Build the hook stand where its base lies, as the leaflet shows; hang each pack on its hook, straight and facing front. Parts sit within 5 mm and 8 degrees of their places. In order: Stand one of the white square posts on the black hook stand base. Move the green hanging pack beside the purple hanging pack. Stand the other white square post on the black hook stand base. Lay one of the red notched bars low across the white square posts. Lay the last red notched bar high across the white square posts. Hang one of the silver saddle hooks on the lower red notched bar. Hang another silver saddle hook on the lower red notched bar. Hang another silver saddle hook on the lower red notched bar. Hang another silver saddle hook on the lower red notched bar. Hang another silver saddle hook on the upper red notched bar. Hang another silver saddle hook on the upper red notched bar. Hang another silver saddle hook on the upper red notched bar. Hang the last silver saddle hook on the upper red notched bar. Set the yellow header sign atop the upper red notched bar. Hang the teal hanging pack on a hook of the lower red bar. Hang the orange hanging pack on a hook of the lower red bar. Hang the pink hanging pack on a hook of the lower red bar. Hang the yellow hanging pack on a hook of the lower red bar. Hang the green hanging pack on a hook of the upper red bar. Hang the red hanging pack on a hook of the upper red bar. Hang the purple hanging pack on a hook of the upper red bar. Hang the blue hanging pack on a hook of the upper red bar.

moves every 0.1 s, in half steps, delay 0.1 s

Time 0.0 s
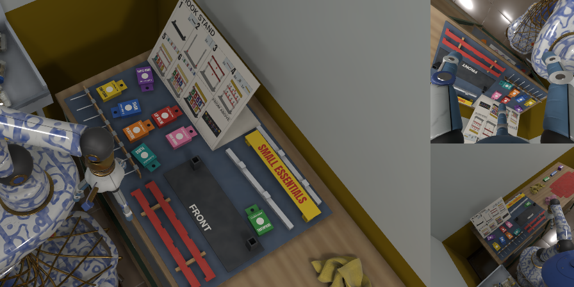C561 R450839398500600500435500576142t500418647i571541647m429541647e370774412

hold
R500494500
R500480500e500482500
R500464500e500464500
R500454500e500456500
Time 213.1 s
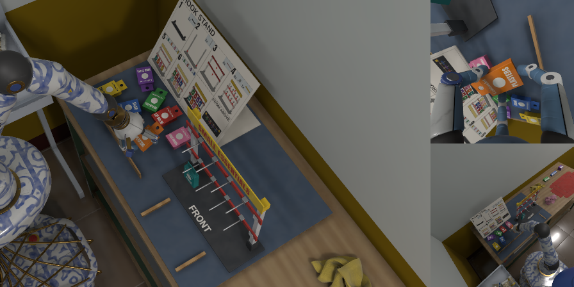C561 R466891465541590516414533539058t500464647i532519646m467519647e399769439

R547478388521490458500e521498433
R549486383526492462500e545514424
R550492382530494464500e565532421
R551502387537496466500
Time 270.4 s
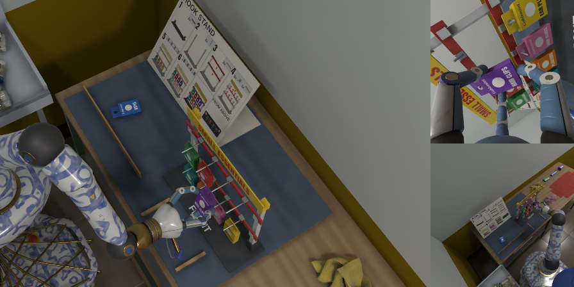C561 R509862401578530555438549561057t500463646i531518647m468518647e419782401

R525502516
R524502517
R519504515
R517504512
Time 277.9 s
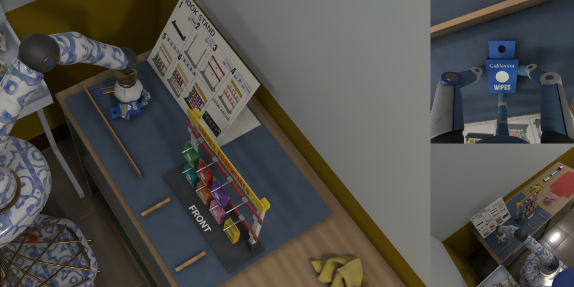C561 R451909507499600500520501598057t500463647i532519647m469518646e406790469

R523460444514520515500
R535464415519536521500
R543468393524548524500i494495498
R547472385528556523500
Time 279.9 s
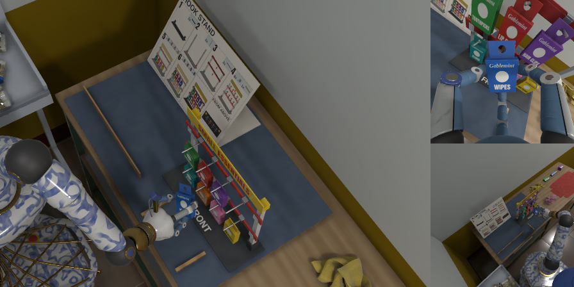C561 R498870401563542565569508428057t500463647i532518647m469517647e414783389

R560466433543538512500
R552474457539528518500
R543484477533520520500
R527490492521512514500
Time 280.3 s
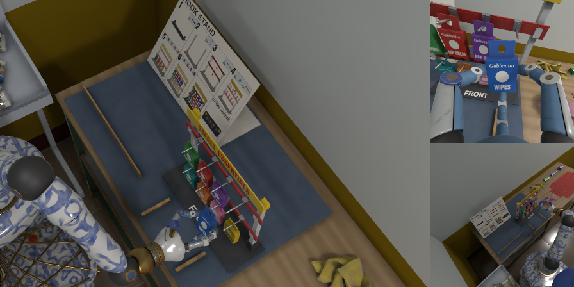C561 R511863385577529557545538419057t500463647i532518647m469517647e416787383

R513496500509506505500
hold
R500500500500502500500
hold
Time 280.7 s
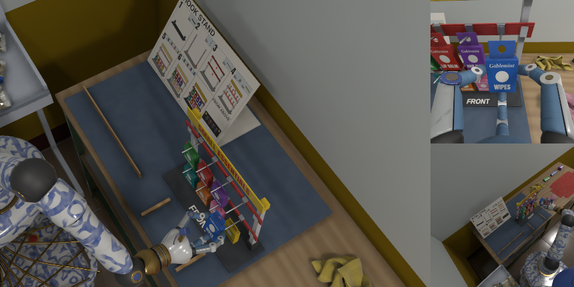C561 R515862384579528555538549421057t500463647i532518647m469517647e417788383

hold
hold
R506500508498500501500
R511500514
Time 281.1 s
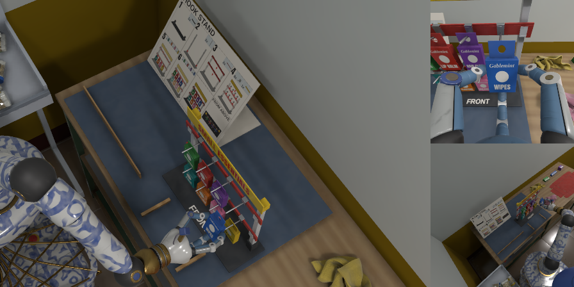C561 R515862384579528554537549421057t500463647i532518647m469517647e416788383

R514500515500500503500
R515500513
R518500514
R522500516
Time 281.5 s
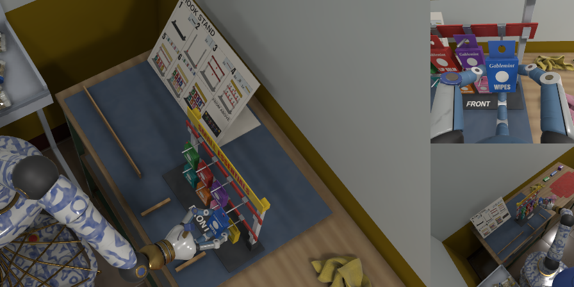C561 R518862386579530554536549421057t500463647i532518647m469517647e418788384

R525502516
R526502518
R522504516
R517504512
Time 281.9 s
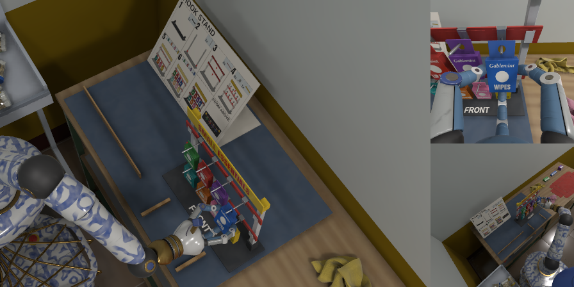C561 R523862390578530554536549421057t500463647i532518647m469517647e420790386

hold
Ri494494498m503497499
hold
hold
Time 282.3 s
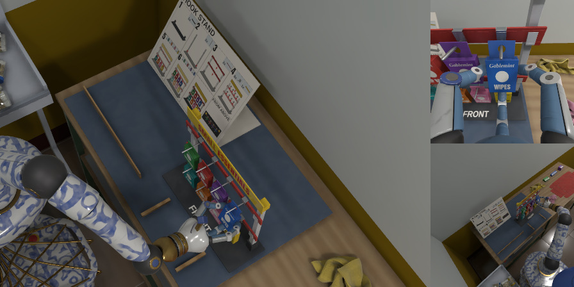C561 R525863391579530554536549421057t500463647i532518647m469517647e421791386

hold
R500502500t500503499i497498499m502499499
R500504500t500501500i500500501m500501500
R500504500t500499500i501501500m499501500
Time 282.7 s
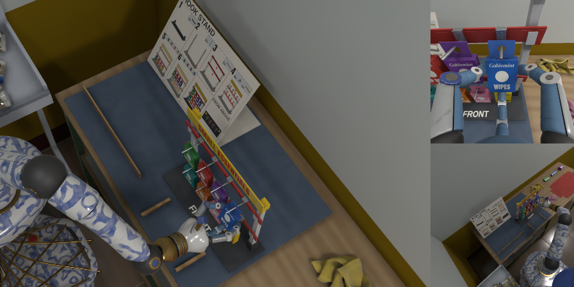C561 R525863391579530554536549421057t500462647i532518647m469517647e421791386

R500504500t500498500i501501500m498501500
R500504500t500498500i501501499m497501500
Rt500497500i502501500m497502500
Rm497502500
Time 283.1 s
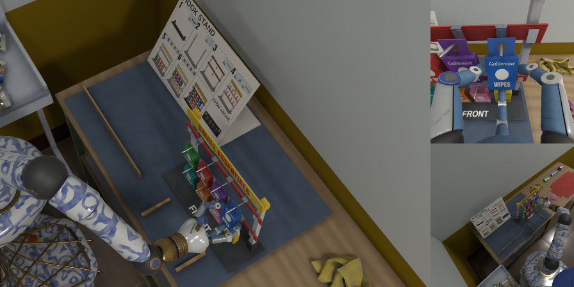C561 R525864391579530554536549421061t500460647i534519647m467518647e422792386

Rt500499500i502501500m497502500
hold
hold
hold
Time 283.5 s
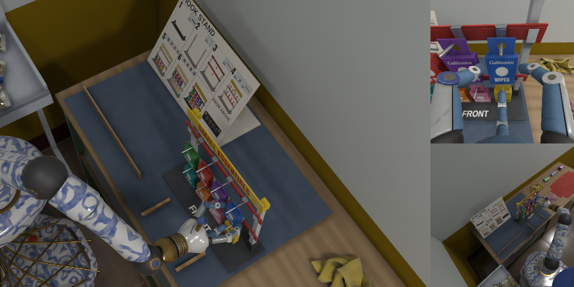C561 R525864391579530554536549421066t500459647i536520647m465520647e422792386

hold
hold
hold
R484494489
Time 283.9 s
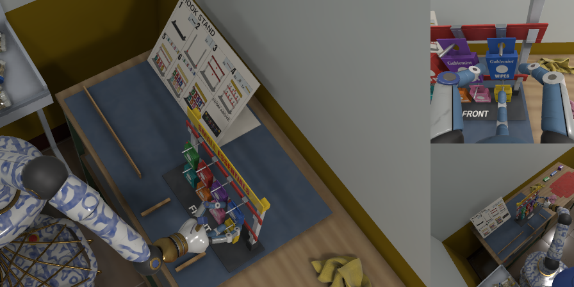C561 R525864391579530554536549421067t500459647i536520647m464520647e422792386

R468486479
R462482477505502504500
R467482480515506509500
R474480490529510518500
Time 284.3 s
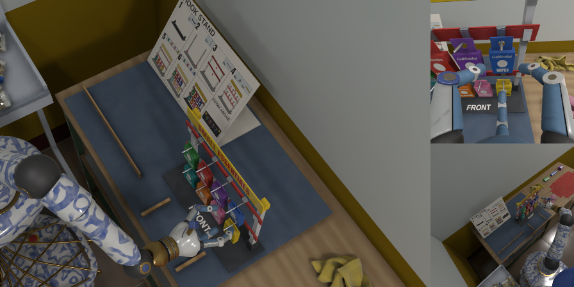C561 R519861387579530554534552421067t500459647i536520647m464520647e418789385

R479474499547514527500
R483464511558516536500
R485456519565518541500
R485448527571520546500
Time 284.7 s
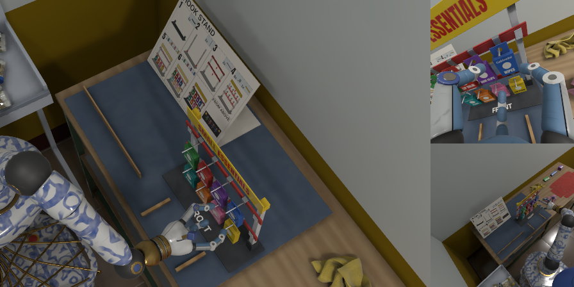C561 R515855388578527556512581443067t500459647i536520647m464520647e414785385

R486446531575520548500
R489448534575518548500
R493452536574518546500
R493456536576518545500
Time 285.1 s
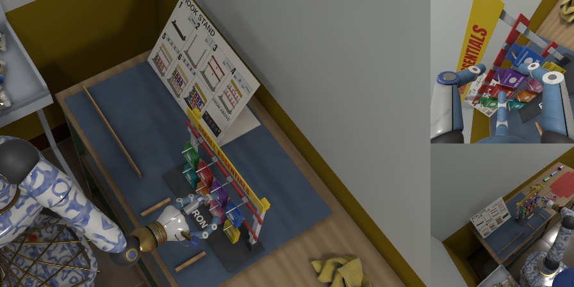C561 R512844395578523558475597494067t500459647i536520647m464520647e409778388

R494458535576518545500
R497462535577516547500
R499466534580516547500
R500472533580516544500
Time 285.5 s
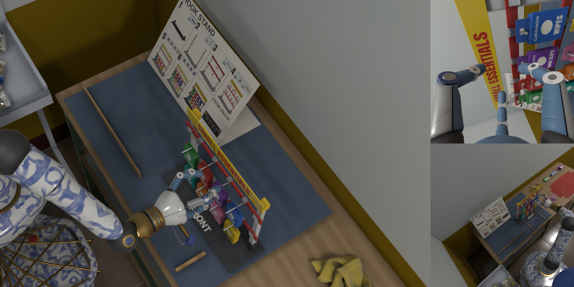C561 R511835403578517560449571548067t500459647i536520647m464520647e405774392

R500474533579514543500
R503478533579512543500
R506480531577512544500
R508484529576510542500
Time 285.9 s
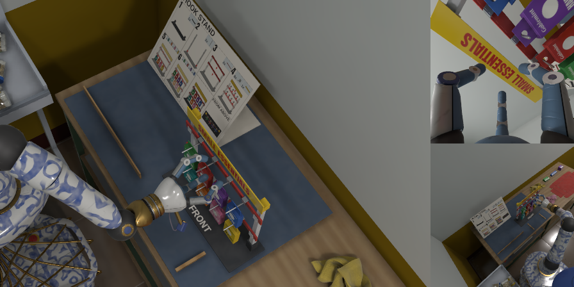C561 R511830409581507559441514580067t500459647i536520647m464520647e403772393

R509486528572508537500
R513492523563506532500
R514496517551504526500
R507498509528500516500
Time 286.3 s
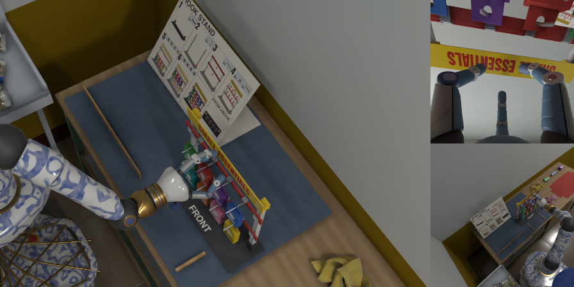C561 R514827415583500556449459576067t500459647i536520647m464520647e403772394

hold
hold
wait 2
R506500505
R512500509
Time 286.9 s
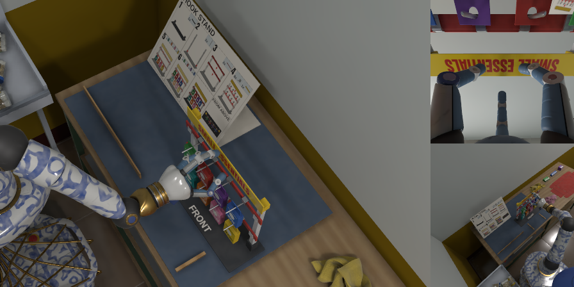C561 R514827416583500556451451572067t500459647i536520647m464520647e404773393

R516500511
R515500509
R512498509
R509498508
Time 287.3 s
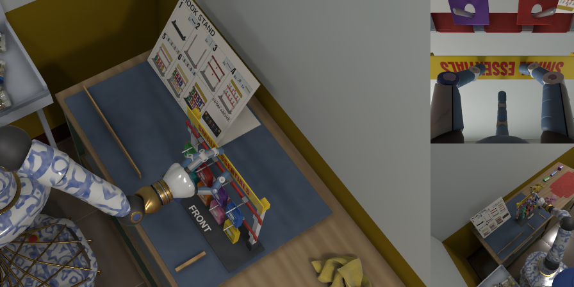C561 R517827417582500557451451572067t500459647i536520647m464520647e405774393

R509500508
R511500507
R509500505
R509500505
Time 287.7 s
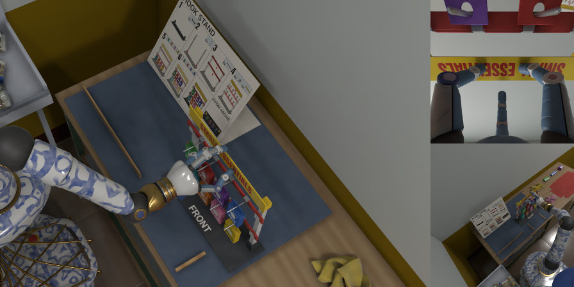C561 R520827419582500557451451572066t500459647i536520647m464520647e407775394

hold
R502500503
R498500501
R496500498
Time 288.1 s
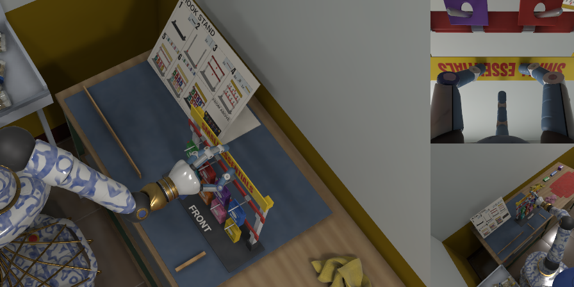C561 R520827419582500557451451572066t500459647i536520646m464520647e407775394

R494500495i499501500
R492500493
hold
hold
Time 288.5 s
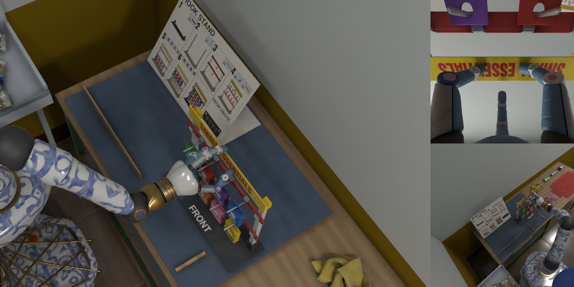C561 R519827419583500556451451572066t500459647i535521647m464520647e406774394

R500500500
Ri500499500
R496500498
R481498489
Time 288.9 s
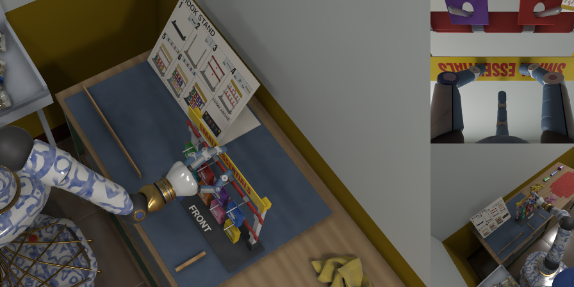C561 R519827418583500556451451572066t500459647i535521647m464520647e406774394

R467498477t500498500i503501500m498502500
R457494470t500492500i507504500m493504500
R455490469t500487500i512507500m488507500
R451484467t500484500i514508500m486508500
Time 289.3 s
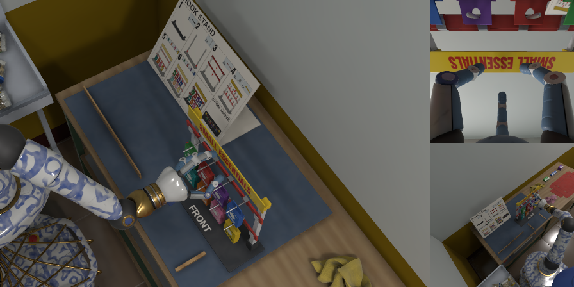C561 R512826414583500556451451572075t500454647i539522647m461522647e402772393

R447480465
R445476462502500499500
R449476464i503502500
R467484477t500499500
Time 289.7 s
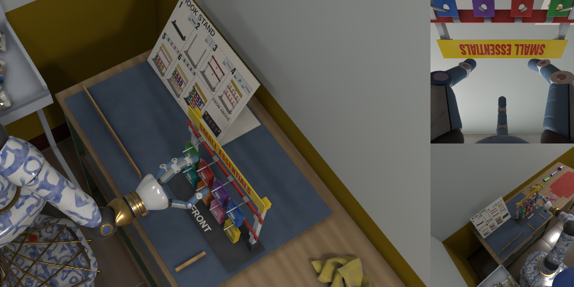C561 R500822406583499556451451572101t500441647i551529647m449529647e394768394

hold
R500500500
hold
hold
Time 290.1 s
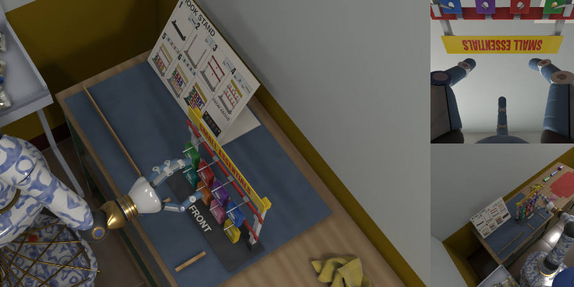C561 R497820404583499556451451572103t500440647i552530647m449529647e391766395

hold
hold
hold
hold
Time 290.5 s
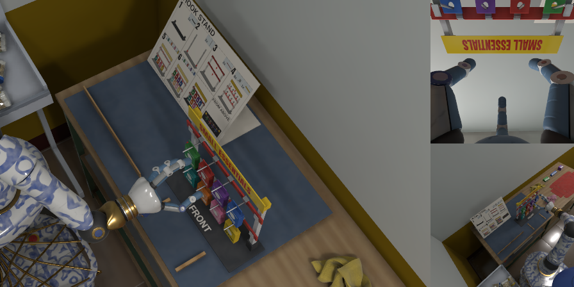C561 R497820404583499556451451572103t500440647i552530647m449529647e391766395

hold
hold
hold
hold
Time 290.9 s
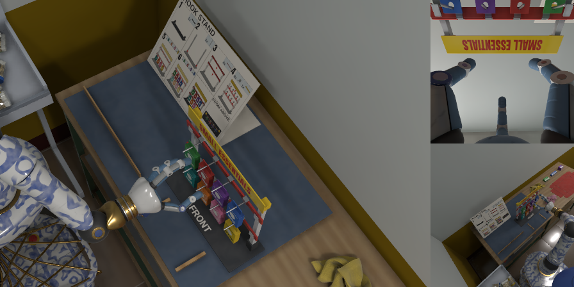C561 R497820404583499556451451572103t500440647i552530647m449529647e391766395

done
